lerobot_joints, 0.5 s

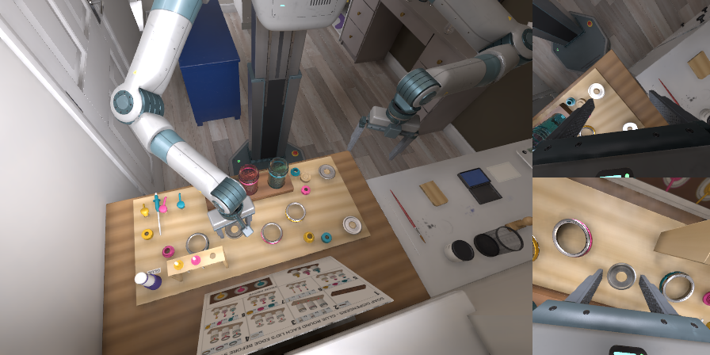R joints 39 38 -60 87 52 -82 26, 575 -285 854, 0 0 -100, 26 -97 0, 85. L joints 60 46 -83 126 65 -91 54, 449 199 1020, 0 0 -100, 42 91 0, 128. Torso joints 930. Base. Camera 838 -274 1656, -47 15 -87, 20 98 5
{"right_j1.pos": 39.0, "right_j2.pos": 38.4, "right_j3.pos": -60.3, "right_j4.pos": 87.3, "right_j5.pos": 52.3, "right_j6.pos": -81.9, "right_j7.pos": 26.2, "right_grip.pos": 67, "left_j1.pos": 60.5, "left_j2.pos": 45.7, "left_j3.pos": -82.6, "left_j4.pos": 126.3, "left_j5.pos": 65.3, "left_j6.pos": -90.7, "left_j7.pos": 54.2, "left_grip.pos": 100, "t1.pos": 929.8, "forward.pos": 0.0, "left.pos": 0.0, "turn_left.pos": 0.0}

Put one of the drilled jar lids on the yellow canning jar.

{"right_j1.pos": 38.9, "right_j2.pos": 38.2, "right_j3.pos": -60.4, "right_j4.pos": 87.0, "right_j5.pos": 52.2, "right_j6.pos": -81.7, "right_j7.pos": 26.0, "right_grip.pos": 64, "left_j1.pos": 60.5, "left_j2.pos": 45.7, "left_j3.pos": -82.6, "left_j4.pos": 126.2, "left_j5.pos": 65.3, "left_j6.pos": -90.7, "left_j7.pos": 54.1, "left_grip.pos": 100, "t1.pos": 929.6, "forward.pos": 0.1, "left.pos": 0.0, "turn_left.pos": 0.0}
